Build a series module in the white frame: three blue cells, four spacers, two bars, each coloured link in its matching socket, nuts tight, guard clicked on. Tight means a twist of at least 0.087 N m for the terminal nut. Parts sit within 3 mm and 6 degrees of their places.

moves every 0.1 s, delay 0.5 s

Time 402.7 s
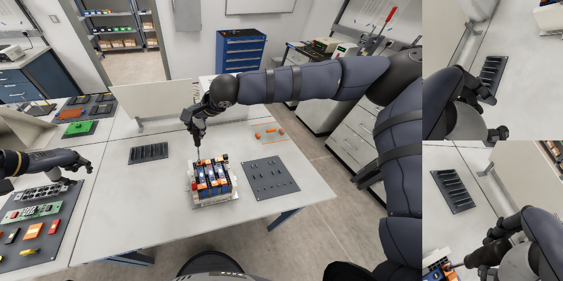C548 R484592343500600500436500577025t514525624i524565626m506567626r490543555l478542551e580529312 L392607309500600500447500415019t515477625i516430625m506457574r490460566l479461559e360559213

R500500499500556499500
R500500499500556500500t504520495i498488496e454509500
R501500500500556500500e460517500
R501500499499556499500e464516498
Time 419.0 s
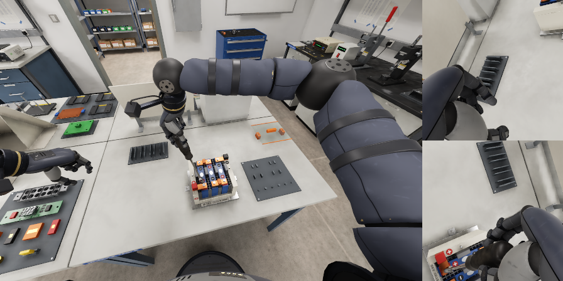C548 R472591330535590473434544562022t514526624i523562625m505564625r490543556l478542551e552535318 L392607309500600500447500415019t515477625i516430625m506457574r490460566l479461559e360559213

R497498491501490501500
R497498491501489501500
R497499491500489500500
R496499491500489500500
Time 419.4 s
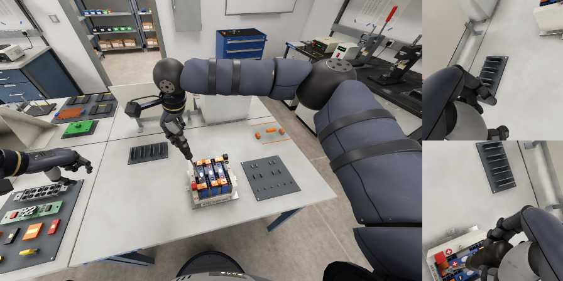C548 R472591330534590474434543561022t514526624i523562625m505564625r490543556l478542551e552535318 L392607309500600500447500415019t515477625i516430625m506457574r490460566l479461559e360559213

R496499491500489500500
R496500491500489500500
R496500491500489500500
R496499491501489499500
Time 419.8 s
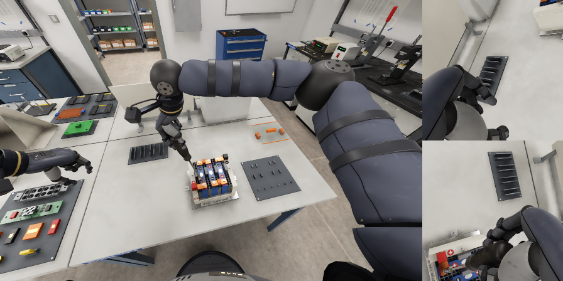C548 R470590327537591480425542551022t514526624i523562625m505564625r490543556l478542551e552536318 L392607309500600500447500415019t515477625i516430625m506457574r490460566l479461559e360559213

R497499491501489499500
R497500491500490499500
R497500493499492499500e496497499
Re498496499
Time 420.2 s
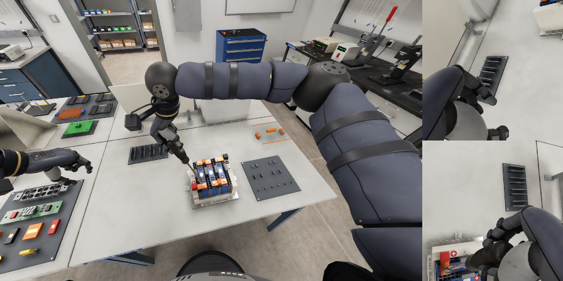C548 R469591323540591487417542538022t514526624i523562625m505564625r490543556l478542551e550537318 L392607309500600500447500415019t515477625i516430625m506457574r490460566l479461559e360559213

hold
R501500500
Rt502524493m501489496
R502502500501502500500
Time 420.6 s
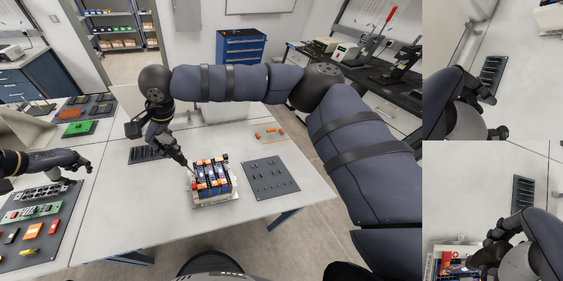C548 R467591319542590494413543524022t514526624i523562625m505564625r490543556l478542551e548537318 L392607309500600500447500415019t515477625i516430625m506457574r490460566l479461559e360559213

R503505500501504501500
R504506500501504501500
R504506500
R503504500
